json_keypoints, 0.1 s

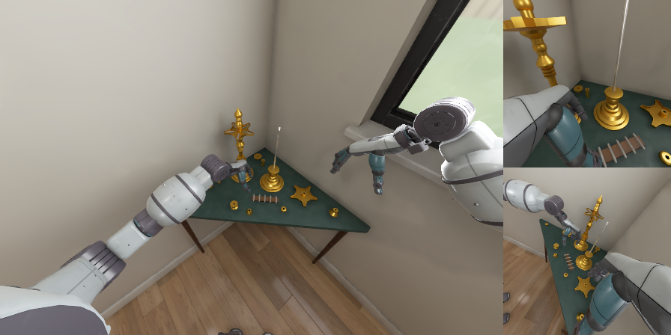R 527 -293 352, -23 -6 -97, 71 67 -21, 119, tips 21 -14 152, 30 130 154, 6 130 154. L 666 73 110, -6 -43 -90, -100 2 5, 50, tips 21 -5 153, 22 -97 155, 9 -54 92. Base. Head 6 48. Camera 135 8 805, 67 7 -74, 10 -100 0
{"right": {"points": [555.1, -286.0, 468.1, 477.7, -339.8, 366.4, 576.7, -246.8, 336.8], "thumb": [21.3, -13.6, 151.9], "index": [29.9, 129.7, 153.6], "middle": [5.8, 130.3, 154.5]}, "left": {"points": [673.3, 124.4, 218.2, 631.6, 73.7, 111.8, 701.2, 72.4, 108.0], "thumb": [21.5, -5.4, 153.2], "index": [21.7, -96.5, 154.8], "middle": [8.7, -54.5, 92.4]}, "base": [0.0, 0.0, 0.000], "head": [0.099, 0.839]}

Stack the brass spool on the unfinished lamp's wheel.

{"right": {"points": [555.2, -285.6, 468.1, 477.8, -339.6, 366.6, 576.8, -246.7, 336.8], "thumb": [21.2, -13.5, 151.9], "index": [30.0, 129.5, 153.6], "middle": [5.7, 130.2, 154.5]}, "left": {"points": [640.1, 166.5, 210.2, 604.3, 114.6, 103.8, 663.5, 111.9, 101.7], "thumb": [21.5, -15.9, 153.2], "index": [21.7, -93.1, 154.8], "middle": [8.7, -53.9, 92.2]}, "head": [0.098, 0.839]}
